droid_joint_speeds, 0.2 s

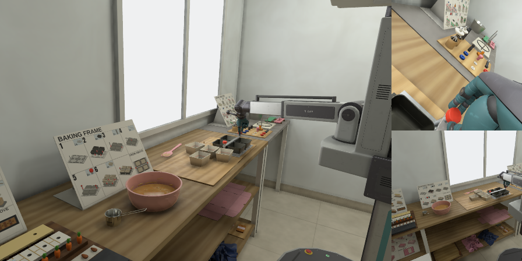R joints 6 84 202 -35 -69 73, 775 -173 91, 0 1 -100, 33 -94 -1, 16, tips 11 31 122, 24 62 123, 5 63 122, -8 29 64, -17 31 56. Torso joints 686. Base. Camera -222 1418 570, 64 -72 -25, -74 -67 4

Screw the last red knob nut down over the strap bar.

[-0.02, 0.00, 0.015, -0.05, -0.13, 0.21, 0.99, 0.006, -0.001, -0.004, 0.000, 0.000, 0.000, 0.000, 0.000, 0.000, 0.000, 0.000, 0.000, 0.000, 0.000, 0.000, 0.000, 0.000, 0.000, 0.00]
